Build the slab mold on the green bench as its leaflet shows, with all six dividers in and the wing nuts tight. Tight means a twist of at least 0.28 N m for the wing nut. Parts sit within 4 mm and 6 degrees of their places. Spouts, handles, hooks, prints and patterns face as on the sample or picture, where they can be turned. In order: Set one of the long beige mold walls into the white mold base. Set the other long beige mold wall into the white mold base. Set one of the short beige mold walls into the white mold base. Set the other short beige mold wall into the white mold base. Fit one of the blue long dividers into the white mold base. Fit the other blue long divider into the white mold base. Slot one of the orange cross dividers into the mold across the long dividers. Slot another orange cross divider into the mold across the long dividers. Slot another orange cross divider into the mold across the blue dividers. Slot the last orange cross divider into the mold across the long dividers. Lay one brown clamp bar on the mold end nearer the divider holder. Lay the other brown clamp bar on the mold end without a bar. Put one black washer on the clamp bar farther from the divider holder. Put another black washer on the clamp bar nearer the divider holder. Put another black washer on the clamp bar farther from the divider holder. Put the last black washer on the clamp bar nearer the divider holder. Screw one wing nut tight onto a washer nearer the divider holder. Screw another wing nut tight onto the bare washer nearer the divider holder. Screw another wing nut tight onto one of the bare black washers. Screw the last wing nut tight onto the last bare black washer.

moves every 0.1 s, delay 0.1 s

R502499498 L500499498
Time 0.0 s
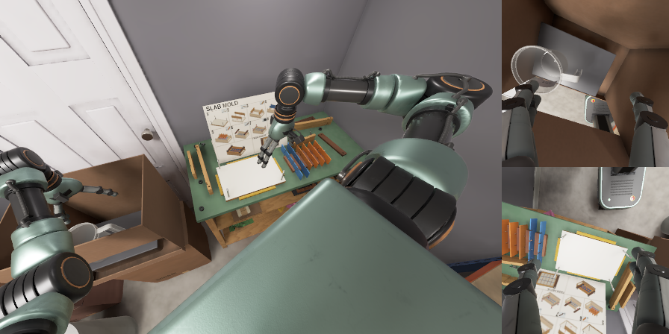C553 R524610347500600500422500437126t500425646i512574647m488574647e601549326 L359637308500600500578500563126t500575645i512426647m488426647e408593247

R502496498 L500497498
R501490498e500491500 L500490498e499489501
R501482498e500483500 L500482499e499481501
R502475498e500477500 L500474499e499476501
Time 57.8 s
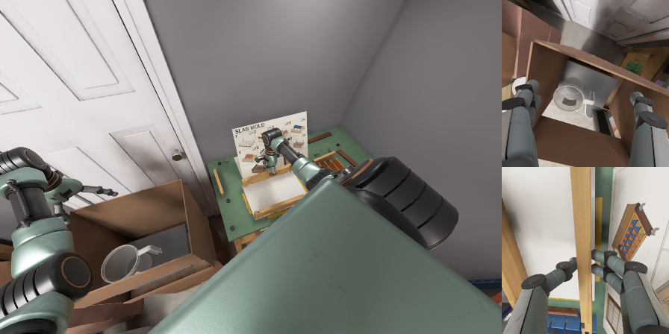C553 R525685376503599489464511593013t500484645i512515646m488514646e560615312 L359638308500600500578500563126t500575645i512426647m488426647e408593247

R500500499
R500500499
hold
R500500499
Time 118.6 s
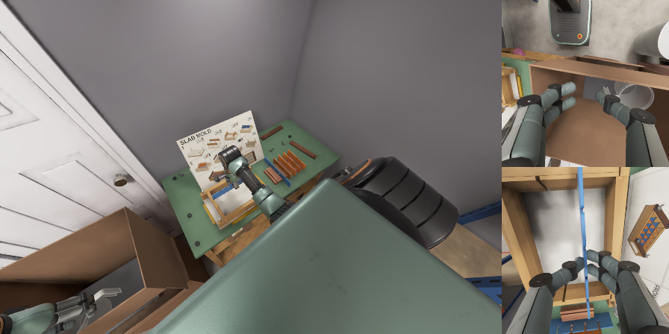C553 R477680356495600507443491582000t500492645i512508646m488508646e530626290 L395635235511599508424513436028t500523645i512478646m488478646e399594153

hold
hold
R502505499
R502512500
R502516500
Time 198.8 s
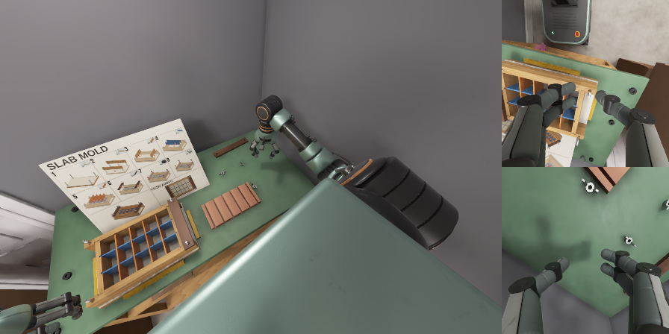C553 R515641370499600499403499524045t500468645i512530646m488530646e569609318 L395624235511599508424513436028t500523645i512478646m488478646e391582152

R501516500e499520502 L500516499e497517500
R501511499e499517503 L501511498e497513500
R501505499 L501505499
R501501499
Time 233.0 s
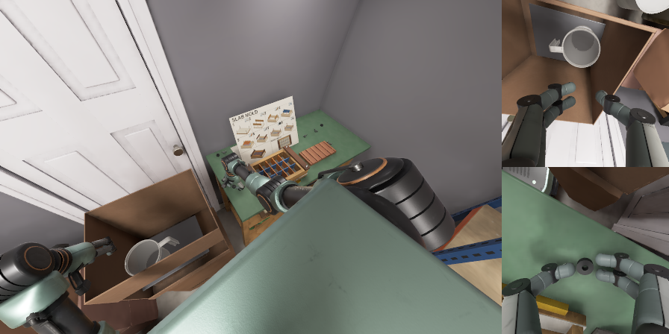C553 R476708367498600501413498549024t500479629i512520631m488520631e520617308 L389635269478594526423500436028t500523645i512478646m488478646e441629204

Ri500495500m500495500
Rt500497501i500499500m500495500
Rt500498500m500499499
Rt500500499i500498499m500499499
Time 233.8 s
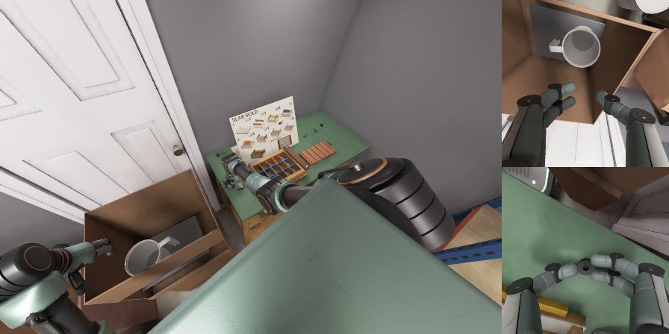C553 R476708367498600501413498549015t500483628i512515630m488514630e520617307 L389635269478594526423500436028t500523645i512478646m488478646e441629204

hold
hold
hold
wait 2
R501499499
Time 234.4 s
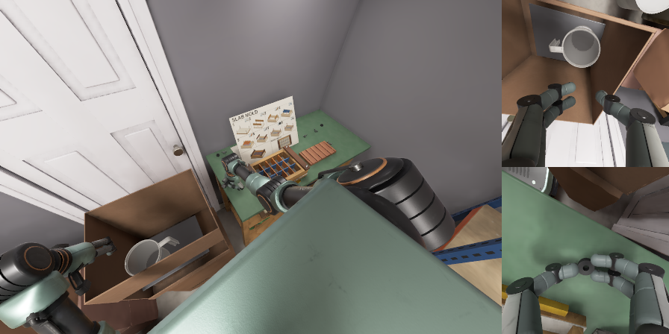C553 R476708367498600501413497549014t500483628i512515630m488514630e520617308 L389635269478594526423500436028t500523645i512478646m488478646e441629204

R501497499
R501494499
R500490499
R501482499
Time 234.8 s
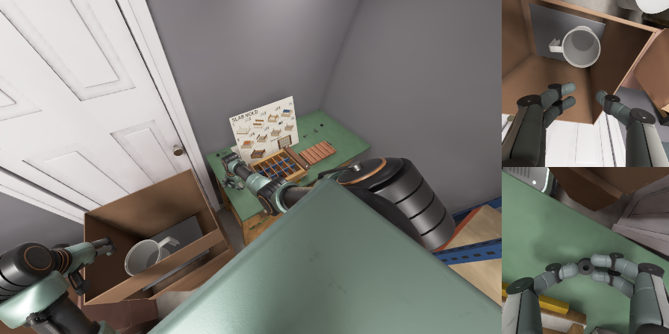C553 R476707367498600501413498549014t500483628i512515631m488514630e520617307 L389635269478594526423500436028t500523645i512478646m488478646e441629204

R501472499
R501458499
R501449499
R507444501t500504499i500495498m500496499
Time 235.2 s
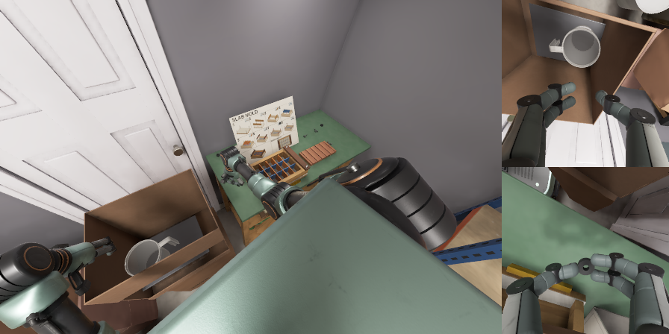C553 R476694367498600501413497549014t500483628i512515631m488514630e524620303 L389635269478594526423500436028t500523645i512478646m488478646e441629204

R515448503
R532465505
R548480509
R558494511
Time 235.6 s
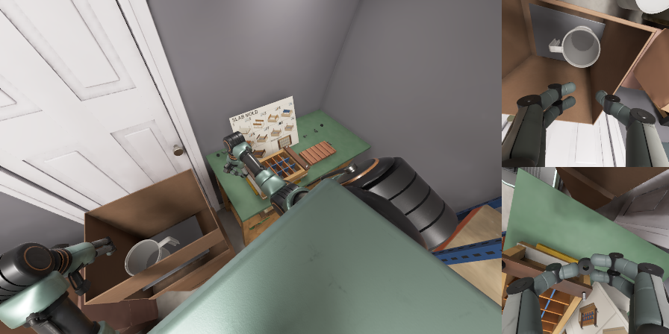C553 R485676369498600502413497549014t500483629i512515631m488513631e532622303 L389635269478594526423500436028t500523645i512478646m488478646e441629204

R559499512m500497499
R560501512t500503499i500496498m500498499
R558500511
R558500510
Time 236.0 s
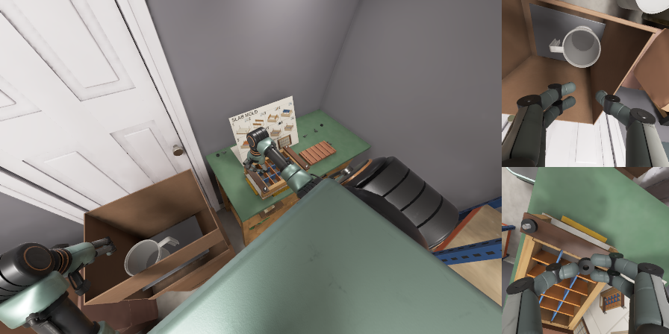C553 R509676374498600501413497549014t500483629i512515631m488513631e553620307 L389635269478594526423500436028t500523645i512478646m488478646e440629204

R558501510
R558501511
R559501511
R559500511
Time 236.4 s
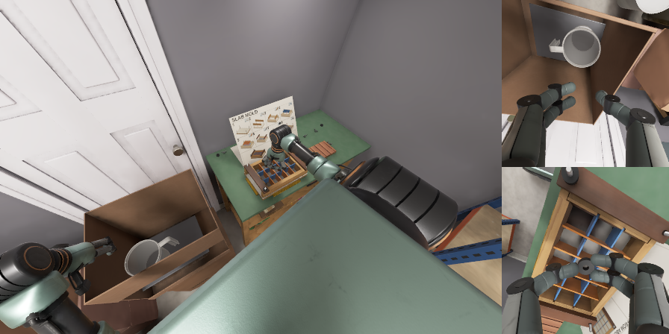C553 R533677379498600501413497549014t500483629i512515631m488513631e574612310 L389635269478594526423500436028t500523645i512478646m488478646e440629204

R558500511
R558500511
R557500510
R556500510
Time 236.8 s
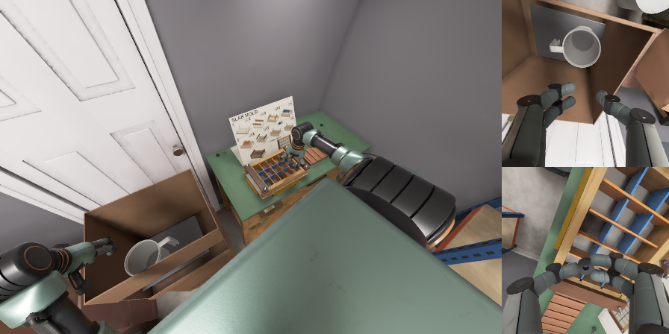C553 R556677383498600501413497549014t500483629i512515631m488513631e589600313 L389635269478594526423500436028t500523645i512478646m488478646e440629204

R552499509
R541499507
R529499504
R514499501
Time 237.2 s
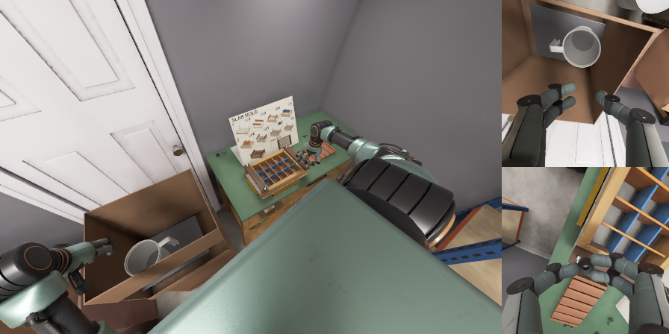C553 R575678387497600501413497549014t500483629i512515631m488513631e595591314 L389635269478594526423500436028t500523645i512478646m488478646e440629204

hold
hold
hold
hold
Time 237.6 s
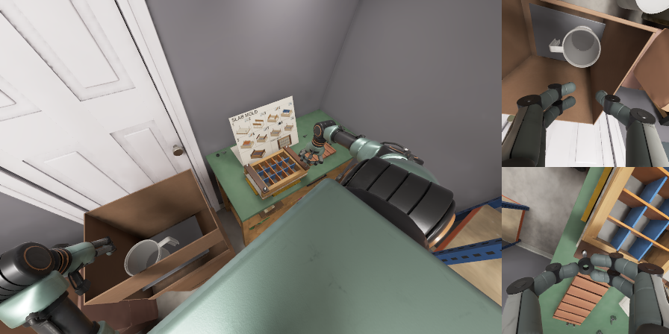C553 R578678388498600501413497549014t500483629i512515631m488513631e596590315 L389635269478594526423500436028t500523645i512478646m488478646e440629204

hold
R499499498
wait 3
R500504498
R500509497500500501500
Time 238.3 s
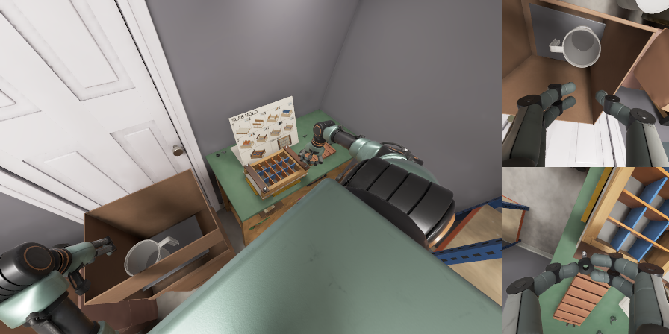C553 R578678388498600501413497549014t500483629i512515631m488513631e596590315 L389635269478594526423500436028t500523645i512478646m488478646e440629204

R500512497
R500510498
hold
R500501498
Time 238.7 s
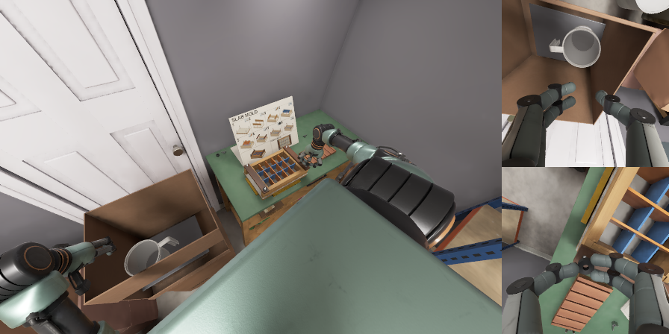C553 R578682387497600501413497549014t500483629i512515631m488513631e593593314 L389635269478594526423500436028t500523645i512478646m488478646e440629204

hold
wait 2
R500500499
R500503499
R500505499
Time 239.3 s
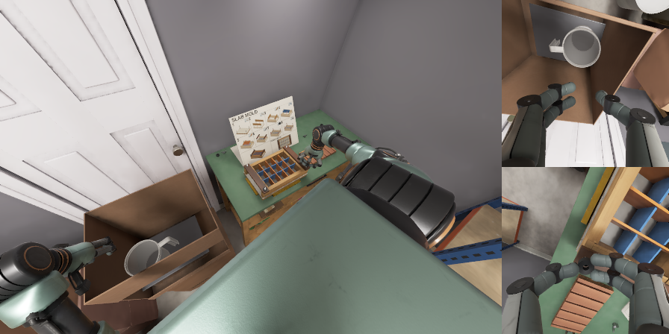C553 R578683387497600501413497549014t500483629i512515631m488513631e593594314 L389635269478594526423500436028t500523645i512478646m488478646e440629204

R500505499
R500505498
R500504499
R500504499
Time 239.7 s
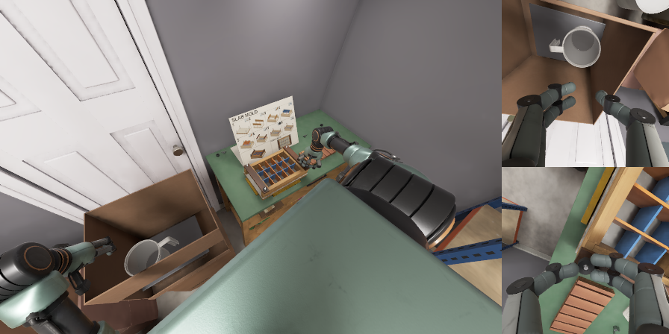C553 R578686387497600501413497549014t500483629i512515631m488513631e591596314 L389635269478594526423500436028t500523645i512478646m488478646e440629204

R500504499
R500503498
hold
hold
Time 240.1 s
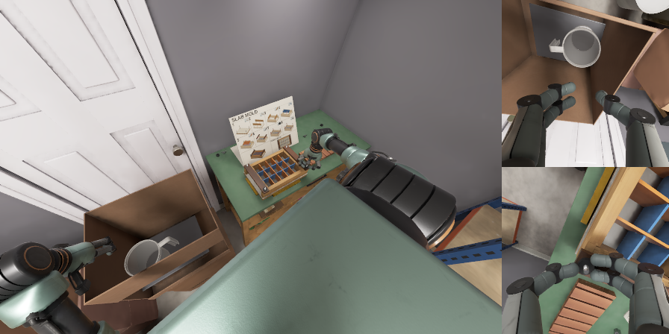C553 R578688387497600501413497549014t500483629i512515631m488513631e590597314 L389635269478594526423500436028t500523645i512478646m488478646e440629204

hold
hold
Rt500502499i500497498 L498499503505500504500
R500498499t500501500i500499500m500499500 L497500507510500508500
R500497499t500499500i500501500m500501500 L500501505516500512500
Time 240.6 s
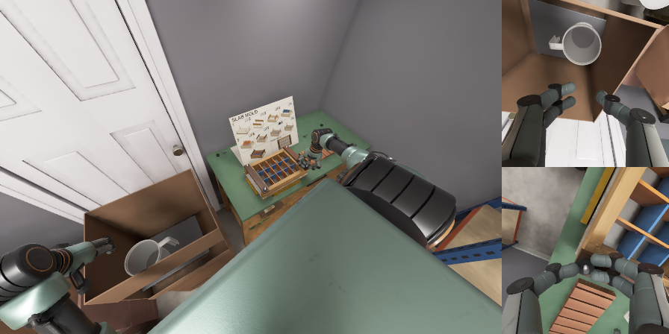C553 R578688387497600501413497549014t500483629i512515631m488513631e590597314 L388635270475592530423500436028t500523645i512478646m488478646e441629204

R500495498t500497500i500503500m500503500 L505501498520500516500
R499488498t500496500i500504500m500504500 L512501486521500517500
R499479498500499501500t500495500i500505500m500505500 L516501476521500517500
R492470499501494500500t500498500m500505500 L518501471520500516500
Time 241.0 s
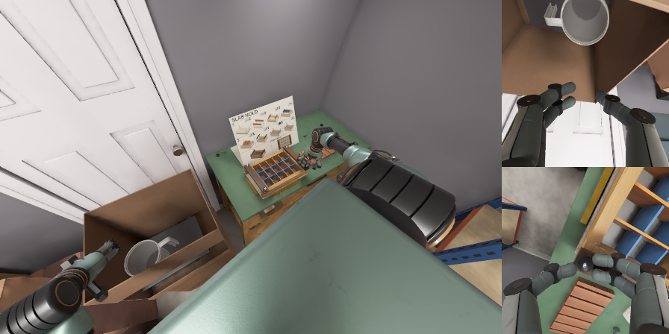C553 R578685387497600501413497549020t500480629i512518631m488516631e591596314 L391635269457574552423501436028t500523645i512478646m488478646e457629188

R480464498502486500500t500499500 L517501472519500515500
R470460498503480500500 L515501475517500514500
R466457498503476500500 L512500480514500511500
R464456498503475500500 L508500487509500508500
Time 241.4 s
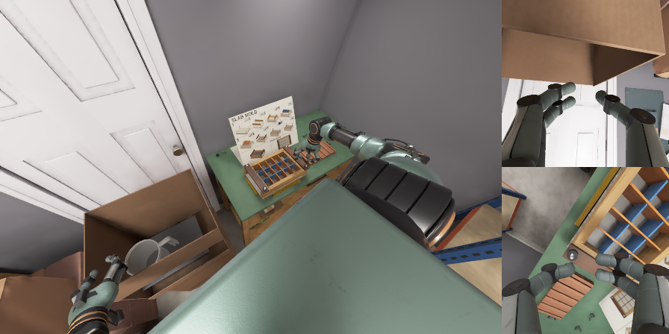C553 R569670388496600504405495530025t500478629i512521631m488520631e597587315 L397635259445549567423501436028t500523645i512478646m488478646e475617160

R464455499504475501500 L503500494505500504500
R463454499504474501500
R464456498503475500500
R464454498503475500500
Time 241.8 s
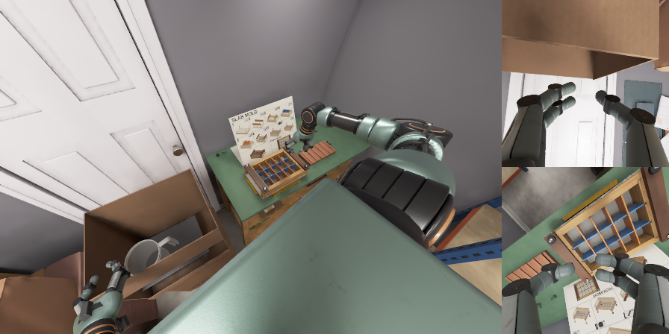C553 R554652387494600507400495493026t500478629i512521631m488521631e601573319 L399635257443542570423502436028t500523645i512478646m488478646e480611153

R465455498504475501500
R466456498504475501500
R467458498504477500500
R470462499503479500500
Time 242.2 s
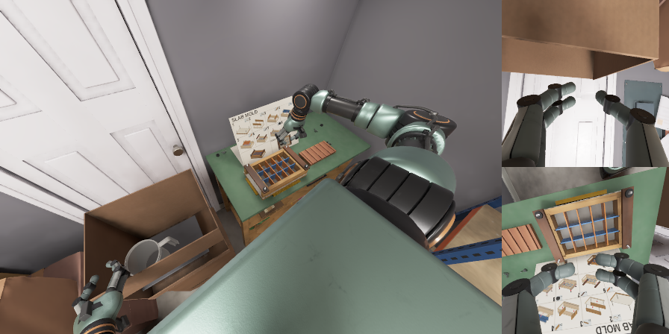C553 R540634387491599510409496459026t500478629i512521631m488521631e600568323 L399635257443542570423502436028t500523645i512478646m488478646e480611153

R477470499502484500500
R485481498501490500500
R493491498501495500500
hold
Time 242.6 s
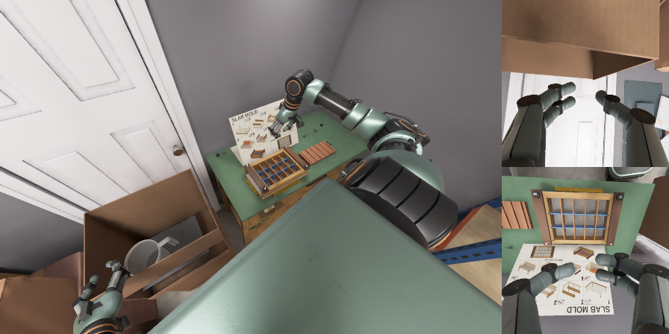C553 R532624387489599511419497441026t500478629i512521631m488521631e595577325 L399635257443542570423502436028t500523645i512478646m488478646e481611153

hold
hold
hold
R500499499 B500499502
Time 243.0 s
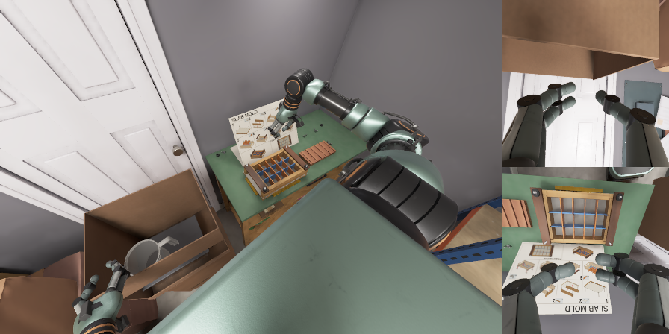C553 R532624387489599511420497440026t500478629i512521631m488521631e594577325 L399635257443542570423502436028t500523645i512478646m488478646e480611153

B499494512
B499487528
B499479544
B499472557
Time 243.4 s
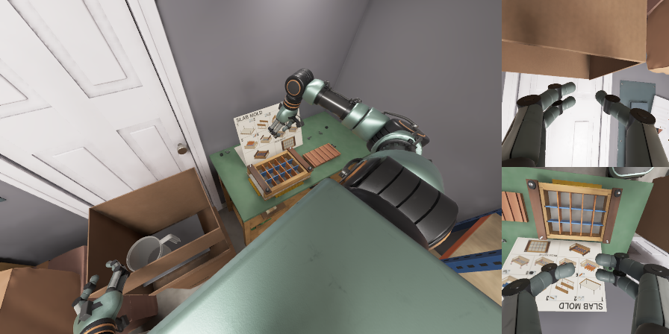C553 R532623387489599511420498441026t500478629i512521631m488521631e596577324 L399635257443542570423502436028t500523645i512478646m488478646e479611154

B498467566
B498465571
B499465572
B499467570
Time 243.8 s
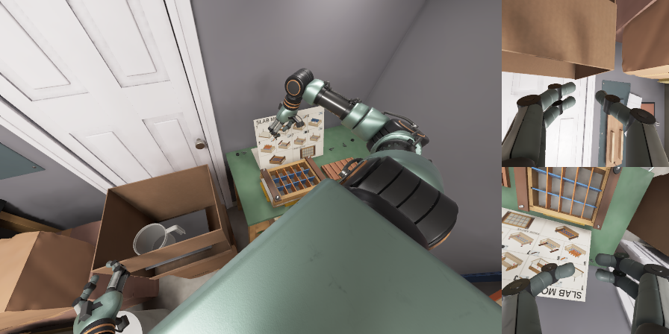C553 R532624387489599511420497441026t500478629i512521631m488521631e595577322 L398635257443542570423502436028t500523645i512478646m488478646e476611152

B499471562
B499476551
B500483537
B500491521
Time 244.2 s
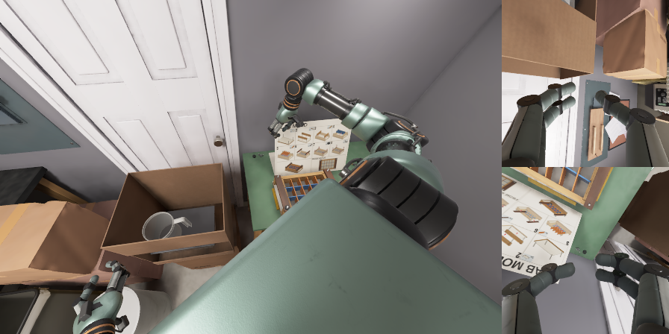C553 R532624387489599511420497441026t500478629i512521631m488521631e594577323 L398635257443542570423502436028t500523645i512478646m488478646e478611152

hold
hold
hold
hold
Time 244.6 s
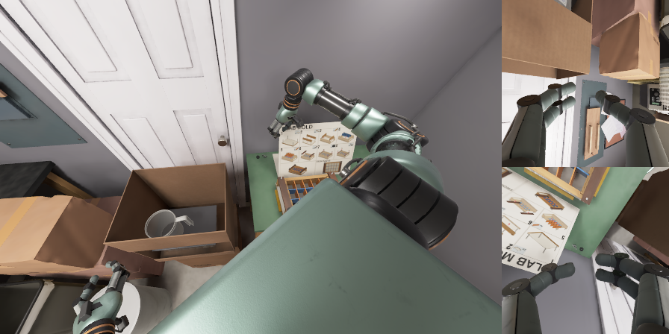C553 R532624387489599511420497441026t500478629i512521631m488521631e594577325 L399635257443542570423502436028t500523645i512478646m488478646e480611152

hold
hold
hold
hold
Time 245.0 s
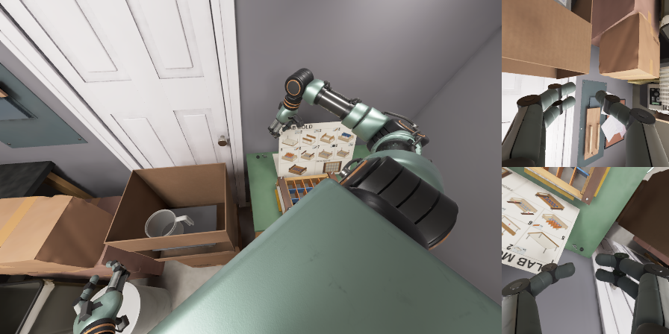C553 R532624387489599511420497441026t500478629i512521631m488521631e594577325 L399635257443542570423502436028t500523645i512478646m488478646e480611153

hold
hold
R500501498 L500502498
R500507499e500508500 L500507499e501508500
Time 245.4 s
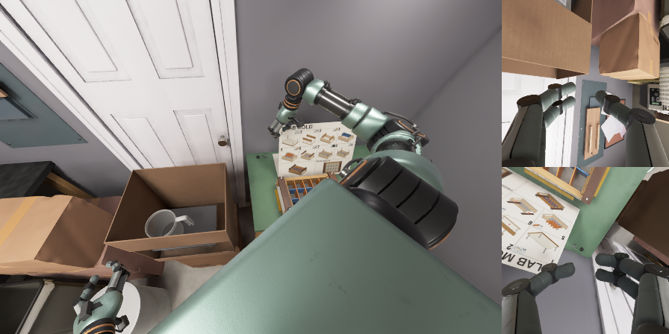C553 R532624387489599511420497441026t500478629i512521631m488521631e594577325 L399635257443542570423502436028t500523645i512478646m488478646e480611153

R500513499e500515500 L500513499e500515500
R499518499e500520500 L500518499e500521500
R500521499e500522500 L499522499e500521500
R500526498e499525499 L499528498e500522500
